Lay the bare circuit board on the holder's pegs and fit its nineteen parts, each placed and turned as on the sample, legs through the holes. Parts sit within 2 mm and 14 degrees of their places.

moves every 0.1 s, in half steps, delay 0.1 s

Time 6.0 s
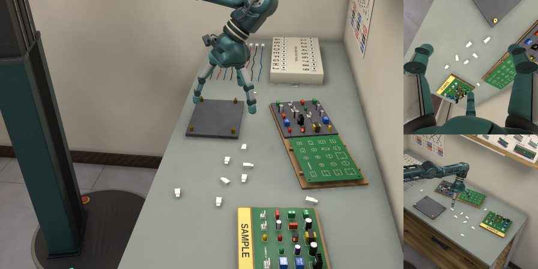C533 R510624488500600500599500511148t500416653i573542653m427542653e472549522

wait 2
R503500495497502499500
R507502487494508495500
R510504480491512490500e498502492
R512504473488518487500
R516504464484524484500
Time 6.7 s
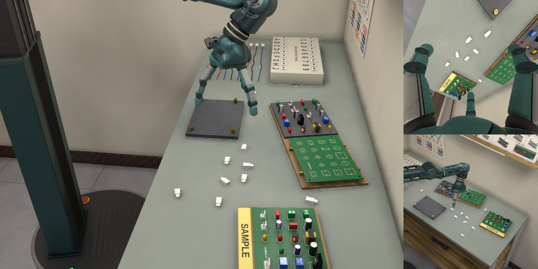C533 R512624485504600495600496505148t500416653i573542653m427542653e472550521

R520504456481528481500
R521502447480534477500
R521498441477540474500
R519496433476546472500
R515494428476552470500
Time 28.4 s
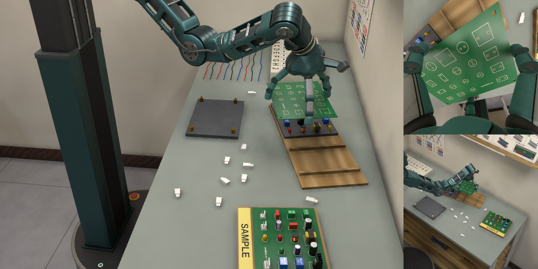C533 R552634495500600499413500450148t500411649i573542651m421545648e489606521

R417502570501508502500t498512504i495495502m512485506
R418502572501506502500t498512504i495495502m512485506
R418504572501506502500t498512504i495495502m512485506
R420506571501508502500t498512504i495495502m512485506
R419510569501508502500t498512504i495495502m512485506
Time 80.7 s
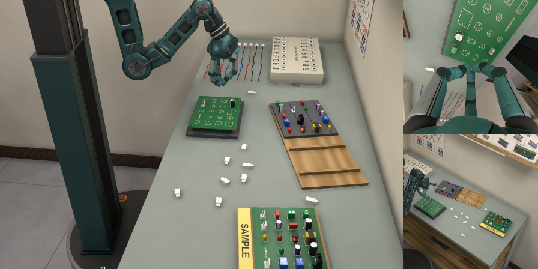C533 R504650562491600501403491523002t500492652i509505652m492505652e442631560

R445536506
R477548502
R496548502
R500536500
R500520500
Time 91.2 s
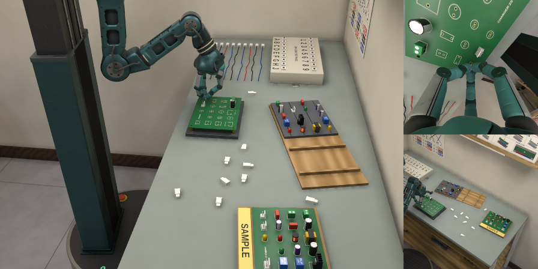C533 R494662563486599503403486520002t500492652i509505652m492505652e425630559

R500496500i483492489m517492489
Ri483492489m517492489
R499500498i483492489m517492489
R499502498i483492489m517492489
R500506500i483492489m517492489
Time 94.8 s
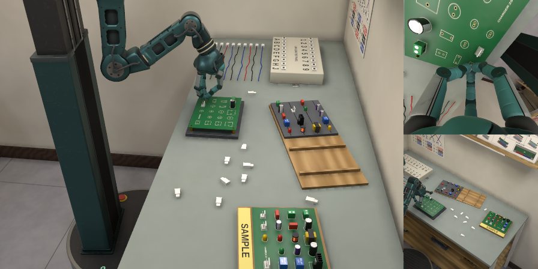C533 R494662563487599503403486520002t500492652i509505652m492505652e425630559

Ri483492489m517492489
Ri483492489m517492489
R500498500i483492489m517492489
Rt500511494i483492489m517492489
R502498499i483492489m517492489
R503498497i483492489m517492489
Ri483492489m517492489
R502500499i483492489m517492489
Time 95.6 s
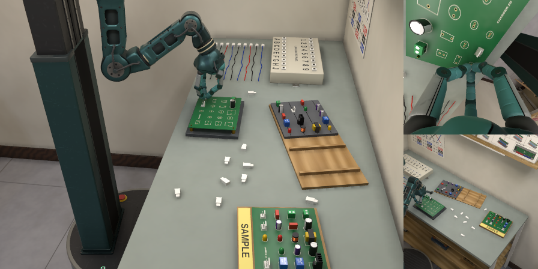C533 R494662563486599503403486520002t500492652i509505652m492505652e425631559

Ri483492489m517492489
Ri483492489m517492489
Ri483492489m517492489
Ri483492489m517492489
Ri483492489m517492489
Ri483492489m517492489
R500502500i483492489m517492489
R500506500i483492489m517492489
Ri483492489m517492489
R500504500i483492489m517492489
R500504500i483492489m517492489
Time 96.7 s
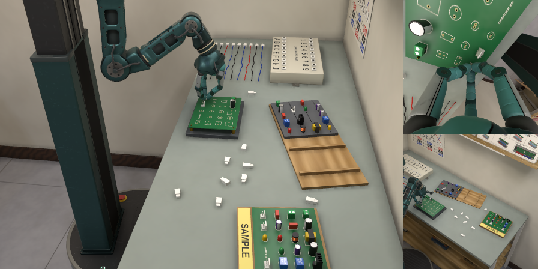C533 R495663563487599503403486520002t500492652i509505652m492505652e425630559

R498506501i483492489m517492489
R498506501i483492489m517492489
R500504500i483492489m517492489
Ri483492489m517492489
Ri483492489m517492489
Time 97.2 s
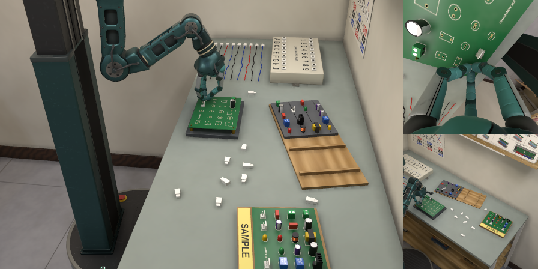C533 R494664563486599503403486520002t500492652i509505652m492505652e425630559

Ri483492489m518492489
Rt500506497i490496495m510496495
Rt500501500i499500500m501500500
Rt500499500i501500500m499500500
Rt500498500i501501500m499501500
Rt500498499i502501499m499501499
Rt500497500i502501500m498501500
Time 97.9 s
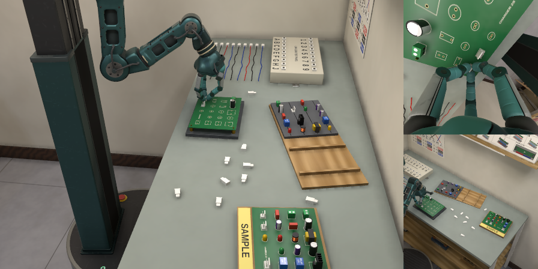C533 R494664563487599503403486520005t500491652i510506653m490506653e425630559

Rt500496500i503502499m497502499
Rt500496501i502501500m498501500
Rt500496501i499500500
Rt500496501
Ri499499500
hold
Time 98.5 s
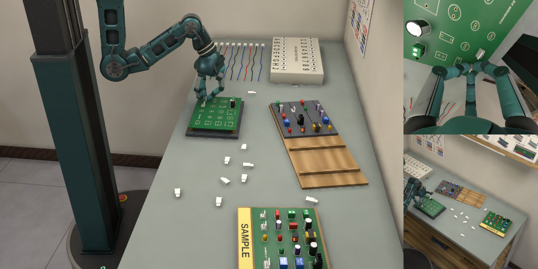C533 R494664563487599503403486520011t500487651i512507652m487507652e425630559

hold
Rt500497502
R500498500t500494502i502501500m499501500
R500494500
R500490500t500492502i503502501m497501500
R500482500t500497500
R500474500t500501499
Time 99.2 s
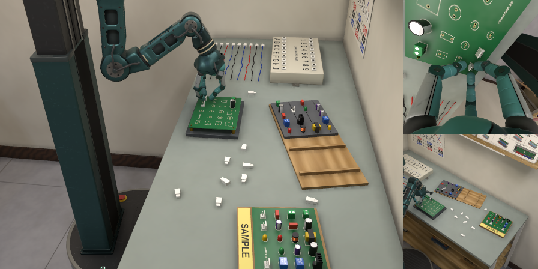C533 R494662563486599503403486520019t500480654i514508652m486508652e425630559

R500462500
R515460500t500503499i498499499m502499499
R545464497499504498500t500506498i493496497m507496497
R575474496498508496500t500501499i498499499m502499499
R597484495498508496500t500505498i493496497m506496497
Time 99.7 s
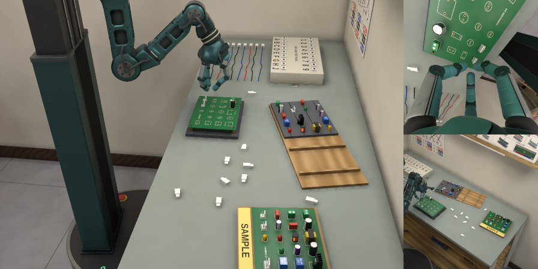C533 R502653562488599503403488522011t500485651i511506651m489506651e438631560

R606492495498510496500t500499501i503502501m497502501
R610494495497510495500m497502502
R608496496497510495500
R608500496497510493500
R609502493498510492500
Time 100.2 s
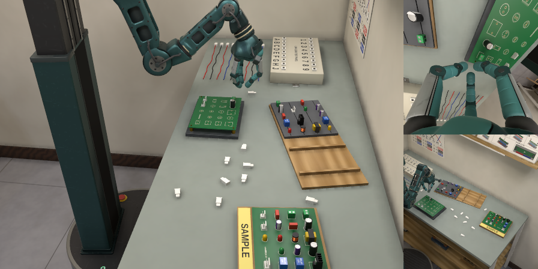C533 R530652561492600502405491531015t500484652i513508652m486508652e462627562

R610504495498510492500
R608506496498510492500
R607508497497510493500
R601510495497508495500
R592514495499508494500
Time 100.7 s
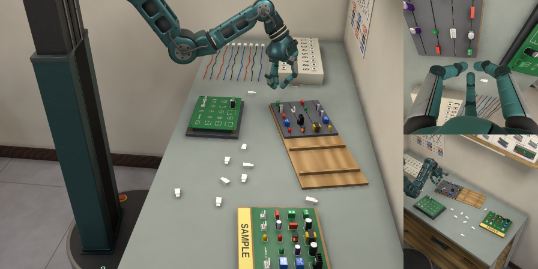C533 R556653560496600501408496538015t500484652i514508652m486508653e478619562

R578518497499506494500
R563520497499506494500
R546522499
R526524499498502496500
R513522499
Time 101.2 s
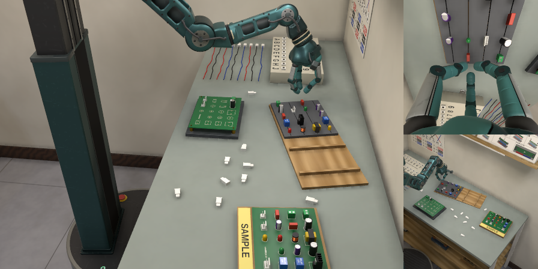C533 R573658559499600500409499542015t500484652i514508652m486508653e491610563

hold
R500504500
hold
hold
hold
R500512500500506500500
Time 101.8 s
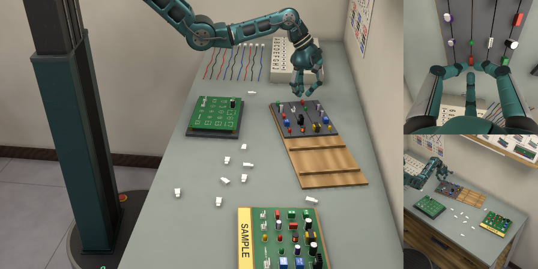C533 R573660559500600500409500543015t500484652i514508652m486508653e492609563

R499524498500512500500
R499530498
R500526500500504500500
R500520500
R500512500
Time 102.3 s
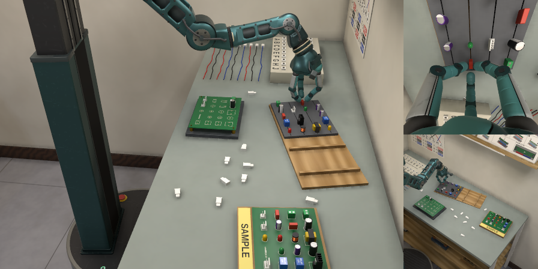C533 R573666559500600500412500548015t500484652i514508652m486508653e492609563

R500506500
hold
hold
R500500500t500502500i499499500m503499500
Rt500504500i497498500m504497500
Rm505497500
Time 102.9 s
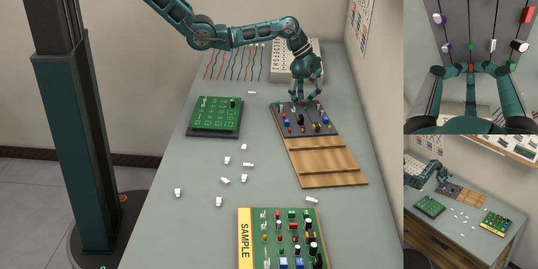C533 R574667559500600500412500548015t500485652i514508652m486508653e492609563

Rt500504500i497498500m505497499
Rt500499500i501500500m505497500
Rt500499500m503499500
Rt500504499i496497498m504498498
Rt500508497i491495496m507496495
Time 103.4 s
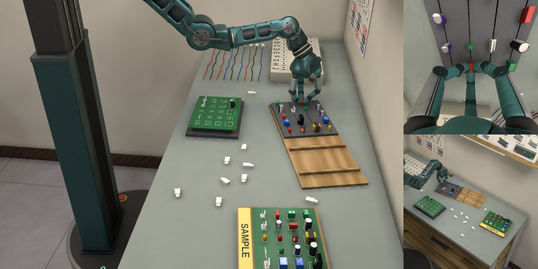C533 R573667559500600500412500548008t500487653i512507652m492505653e492609563

Rt500509496i489494495m509495494
Ri490494495
hold
hold
R500480500t500511494i486492491m512493492
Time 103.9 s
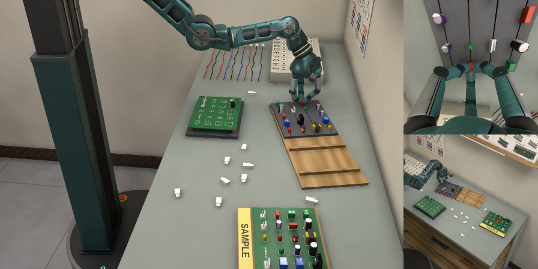C533 R573667559500600500412500548004t500489652i510506652m494503651e492609563

R500458500502500499500i485491490m513493491
R500444504504504498500t500512493
R499446507508510498500
R500460513515518495500
R499478518523524494500
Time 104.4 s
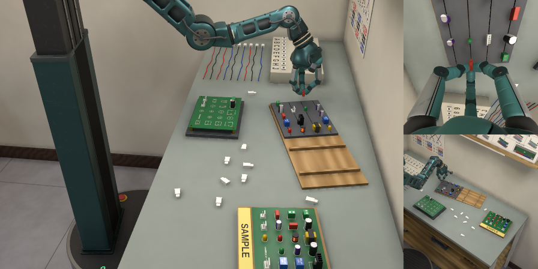C533 R573657560501600503414500550003t500490652i510506651m495503651e492609563

R500492520527528492500
R502494519527528492500
R501494517525528493500
R501492517526530494500
R503490516526530494500
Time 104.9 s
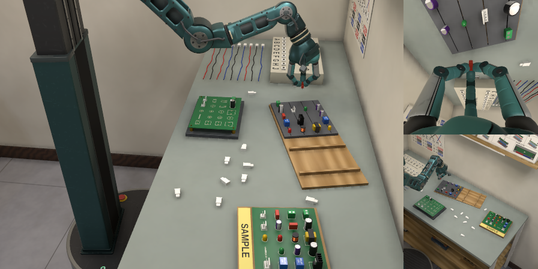C533 R574654565511597523427492568003t500490652i510506651m495503651e490611562

R505490515528528494500m511494493
R506490513525528493500
R505488511526530494500
R505488511526530494500
R507488510526530494500
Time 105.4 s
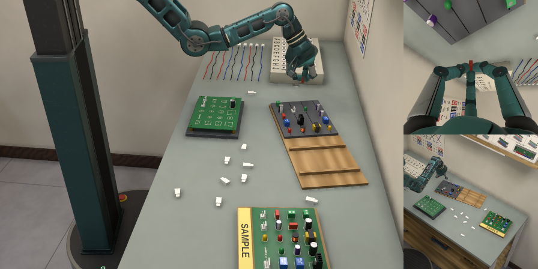C533 R575651569525588540447478582003t500490652i510506651m495503651e488613560

R506486508526528494500
R507484506526528494500
R505486502524530495500
R507486501524530495500
R506484499525530497500
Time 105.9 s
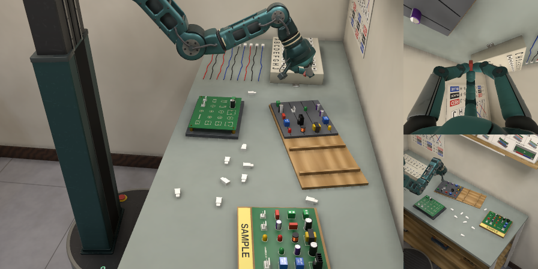C533 R578647571543575551470459586003t500490652i510506651m495503651e484616558

R506484499527530496500
R505484497525530497500
R504484494525530497500
R505482491525530497500
R504484489525530497500i484491490
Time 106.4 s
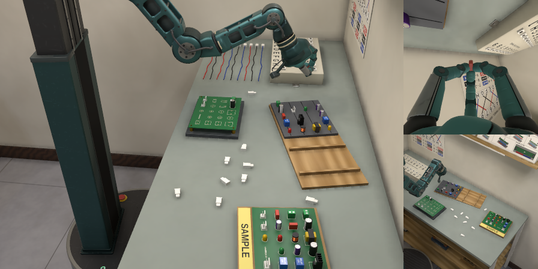C533 R580642571558562553489442581003t500490652i510506651m495503651e482617558

R504486489525530497500
R501486488525530497500
R500486487526530499500
R500486485526530499500
R501486482524530500500
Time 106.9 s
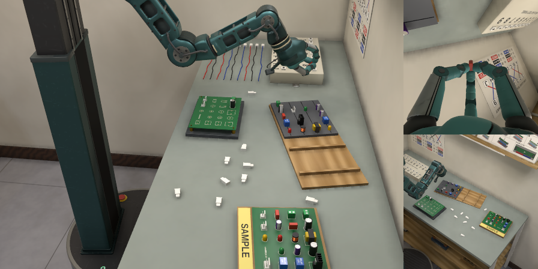C533 R581638568573549548508425566003t500490652i510506651m495503651e478619556

R501486482524530500500
R498488481526530499500m510494494
R495490480526530499500
R494492478525530502500
R494492477525530502500
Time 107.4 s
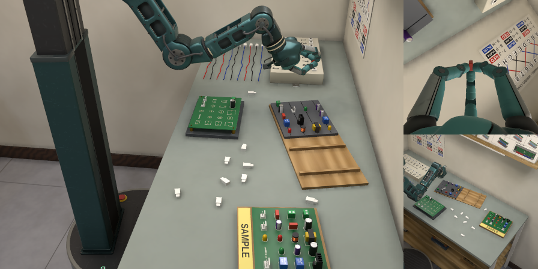C533 R581635563585539536522412543003t500490652i510506651m494503651e475621556

R491494476525530502500
R491494476525530502500
R489496476525530502500
R487498477526530503500
R485498476526530503500
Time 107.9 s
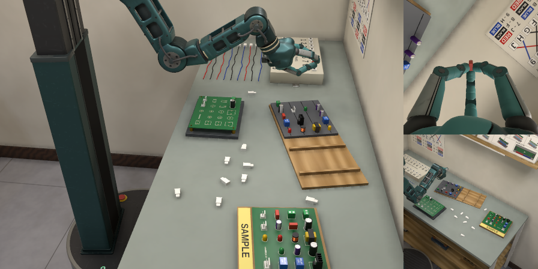C533 R579633556592534520532406515003t500490652i510506651m494503651e471623555

R484498474524530504500
R482502475524530504500
R482502475524530504500
R480504476526530503500
R478504477527530505500
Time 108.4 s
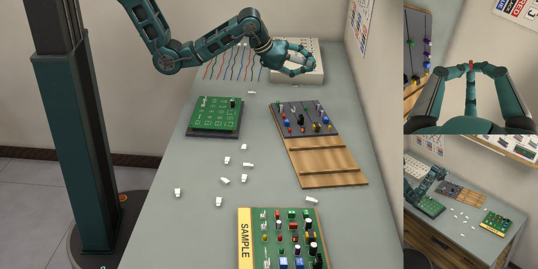C533 R574633549594535502535408484003t500490652i510506651m494503651e467624554

R476506478525530506500
R475508479525530506500
R473508480525530506500i483492489m510495494
R472510482525530506500
R470510483523530507500
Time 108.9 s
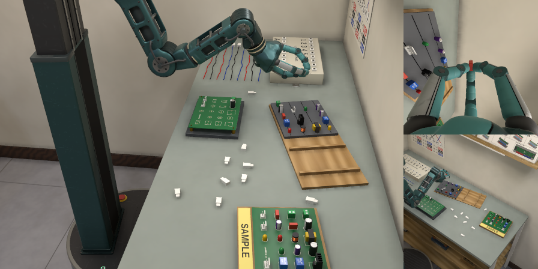C533 R568635543590541486531416455003t500490652i510506651m494503651e464626554

R468512484524530509500
R466512485526530508500
R467514487526530508500
R465514487524528509500
R463514491525528511500t500512493i483492489
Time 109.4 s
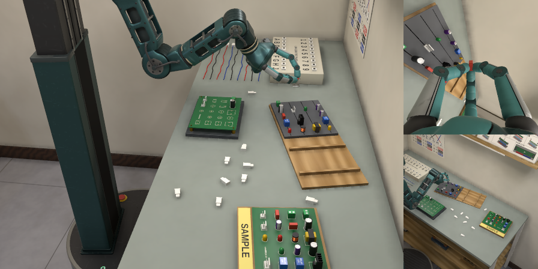C533 R560638538581552473520431431003t500489652i510506651m494503651e459627554

R462514494525530511500i483492489
R461514496525530511500i483492489
R459516497525528511500i483492489
R462516498525526511500i483492489
R475510498514518507500i483492489
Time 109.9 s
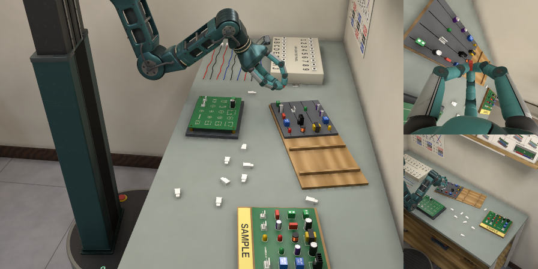C533 R549642537568566466506450414003t500489651i510506651m494503651e455628555

Ri483492489m509495494
Ri483492489
Ri483492489
R498500501503502501500i483492490m509495495
R483504501511510504500i483492489
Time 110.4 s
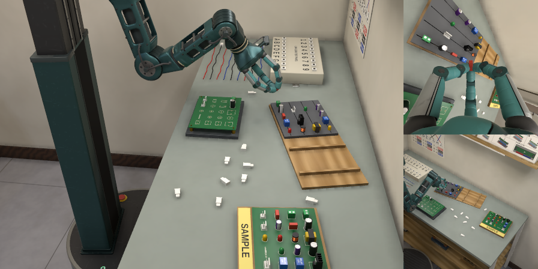C533 R546644536563570465500456410003t500489651i510506651m494503651e454629555

R468510502519522509500i483492489
R456514505524528513500i483492489
R455514508524528513500i483492489
R454514510524528513500i483492489
R455514512525528515500i483492489
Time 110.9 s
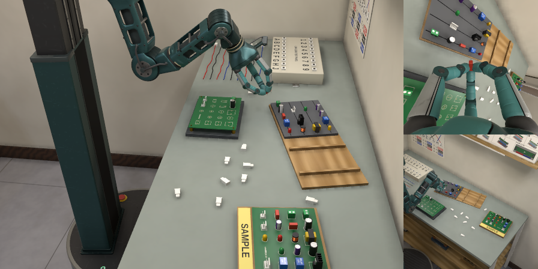C533 R536647538550581467485471405003t500489651i510506651m494503651e450630555

R453512513525528515500i483492489
R452510516525528515500i483492489
R451510518525528515500i483492489
R452508520525526515500i483492489
R453508522523526516500i483492489
